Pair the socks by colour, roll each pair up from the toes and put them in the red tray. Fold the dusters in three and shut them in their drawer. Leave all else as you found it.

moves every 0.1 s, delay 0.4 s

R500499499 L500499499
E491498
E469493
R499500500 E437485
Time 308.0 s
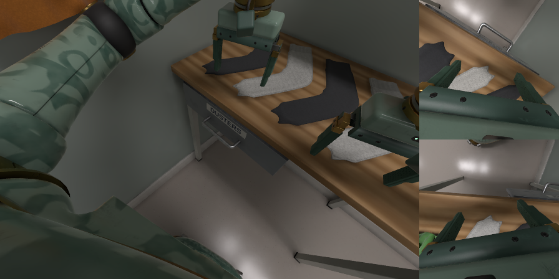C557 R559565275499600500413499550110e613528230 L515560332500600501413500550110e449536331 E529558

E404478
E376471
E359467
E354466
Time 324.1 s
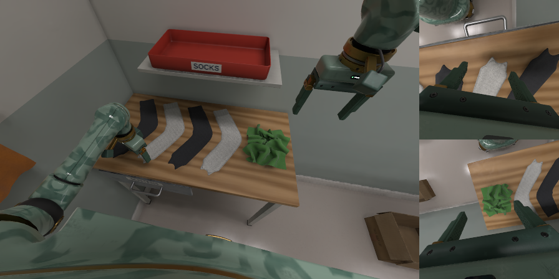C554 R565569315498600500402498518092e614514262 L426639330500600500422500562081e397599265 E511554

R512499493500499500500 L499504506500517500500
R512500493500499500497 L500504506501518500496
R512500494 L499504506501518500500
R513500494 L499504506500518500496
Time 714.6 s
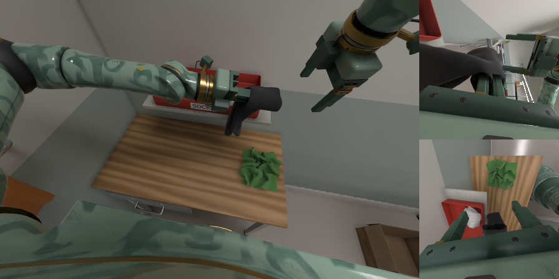C554 R557559325499597526504526404090e609501262 L528566328596527505525418449005e406532315 E511554

hold
hold
hold
hold
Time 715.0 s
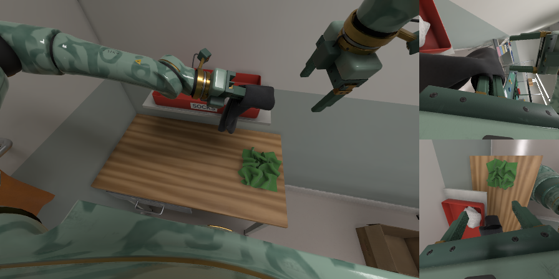C554 R557559325499597526504526404090e609501262 L526567331595530506528423443005e406528315 E511554

hold
hold
hold
hold
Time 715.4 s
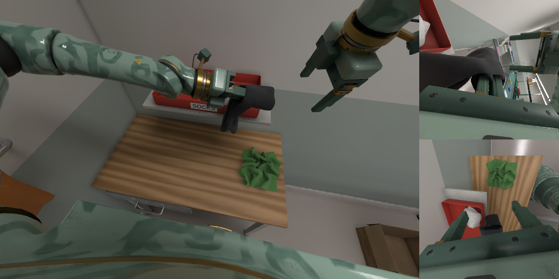C554 R557559325499597526504526404090e609501262 L526567330595530506528423443005e406528315 E511554

hold
hold
hold
hold
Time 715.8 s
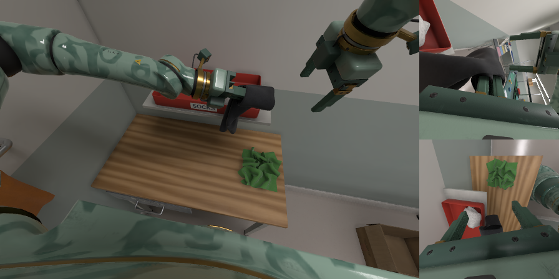C554 R557559325499597526504526404090e609501262 L526567330595530506528423443005e406528315 E511554

hold
L500500500513504501500
L500500500527508502513
L500500499533510503500
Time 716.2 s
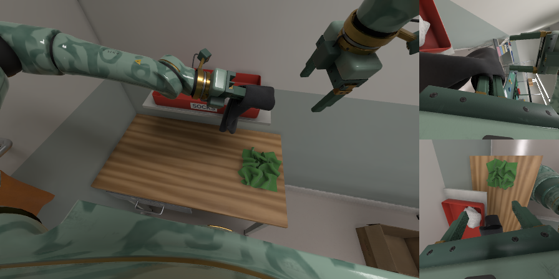C554 R557559325499597526504526404090e609501262 L526567330595530506528423443005e406528315 E511554

L499499499532510503500
L499499499529509502500
L500500499527509502500
L500500500524508502500
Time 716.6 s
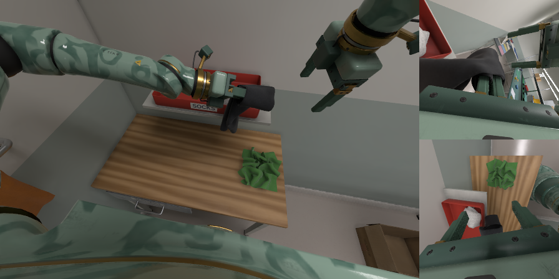C554 R557559325499597526504526404090e609501262 L526567331595530506524440424017e406529315 E511554

L500499500520506501500
L500499499514504501500
L500500499508503501500
hold
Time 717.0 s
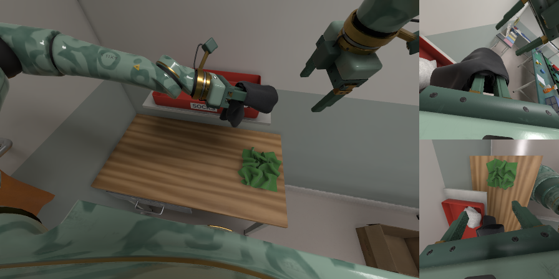C554 R557559325499597526504526404090e609501262 L526567330595530506513478403017e406528315 E511554

hold
hold
hold
hold
